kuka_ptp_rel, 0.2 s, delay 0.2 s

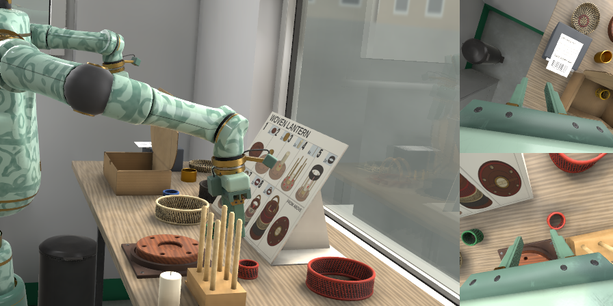R joints 93 67 -102 83 109 -78 39, 516 -466 87, 17 0 -99, 1 -100 1, 55. L joints 107 86 -101 115 109 -94 70, 425 447 181, 24 5 -97, 20 -98 0, 35. Torso joints 362. Base. Camera 53 -1768 535, 31 93 -21, 95 -30 8

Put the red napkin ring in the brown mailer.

R: PTP_REL {A1 -1.60, A2 -0.73, A3 0.74, A4 -4.35, A5 1.05, A6 1.02, A7 -4.26}
L: PTP_REL {A1 0.02, A2 0.04, A3 0.01, A4 0.07, A5 0.00, A6 -0.03, A7 0.04}
